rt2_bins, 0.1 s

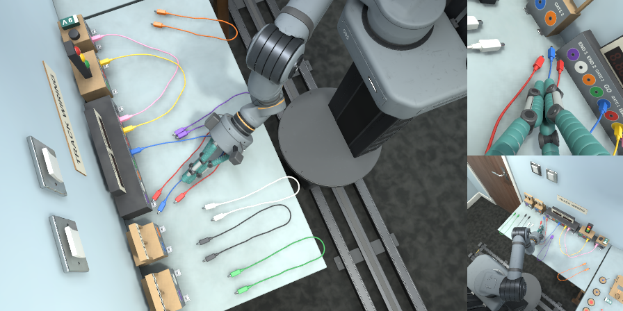R 603 90 19, 85 25 -47, 45 14 88, 2. Base. Camera 575 348 1078, -10 -25 -96, -93 37 0

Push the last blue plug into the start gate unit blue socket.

0 120 125 128 128 128 128 255 128 128 128
